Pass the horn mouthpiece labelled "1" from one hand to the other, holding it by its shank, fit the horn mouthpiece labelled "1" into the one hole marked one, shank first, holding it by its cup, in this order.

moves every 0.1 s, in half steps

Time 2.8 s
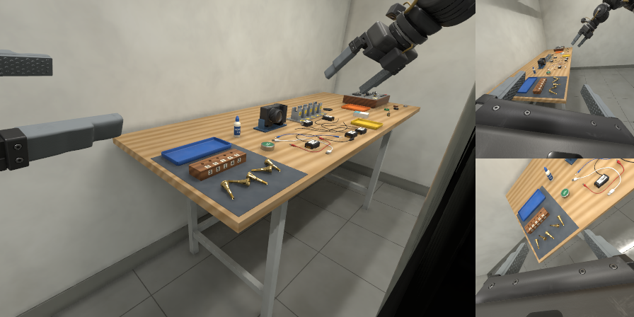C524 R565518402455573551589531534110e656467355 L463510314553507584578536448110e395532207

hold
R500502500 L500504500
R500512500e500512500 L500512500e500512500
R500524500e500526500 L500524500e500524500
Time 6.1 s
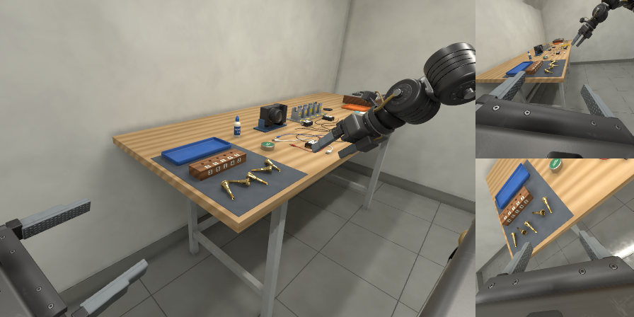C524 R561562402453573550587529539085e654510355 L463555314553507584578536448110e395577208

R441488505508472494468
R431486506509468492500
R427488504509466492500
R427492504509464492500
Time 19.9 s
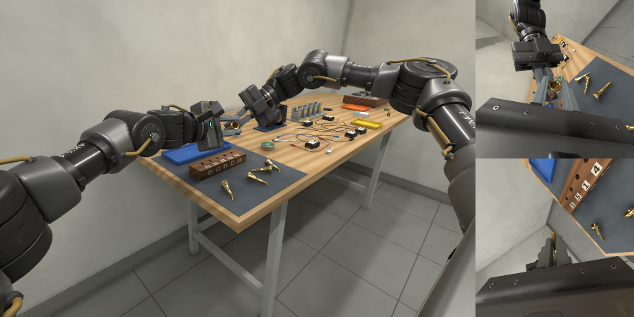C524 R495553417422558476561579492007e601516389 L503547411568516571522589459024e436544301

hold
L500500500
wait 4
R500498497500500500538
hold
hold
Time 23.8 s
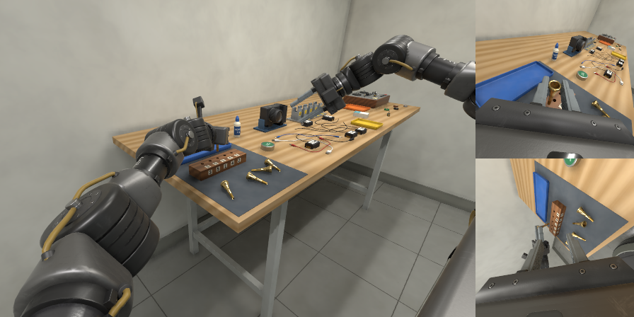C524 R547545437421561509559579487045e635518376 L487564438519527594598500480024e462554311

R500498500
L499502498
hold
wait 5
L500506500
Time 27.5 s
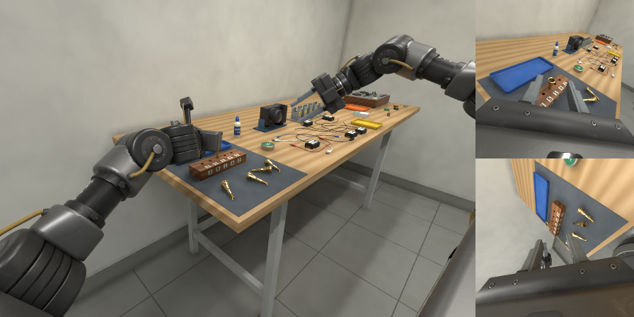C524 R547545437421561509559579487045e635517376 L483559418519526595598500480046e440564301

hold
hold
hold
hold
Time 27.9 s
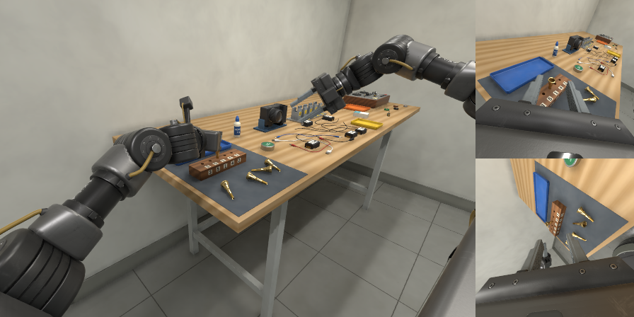C524 R547545437421561509559579487045e635517376 L483559418519526595598500480046e439564301

hold
hold
hold
hold
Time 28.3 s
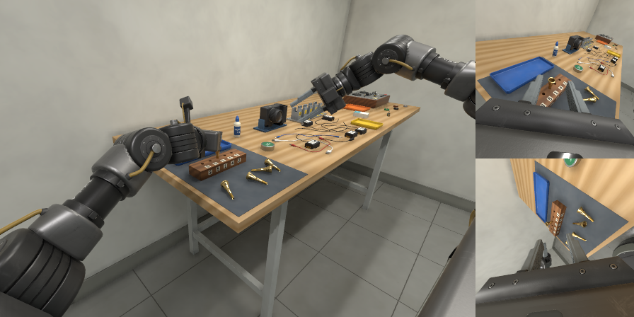C524 R547545437421561509559579487045e635517376 L483559418519526595598500480046e439564301

done
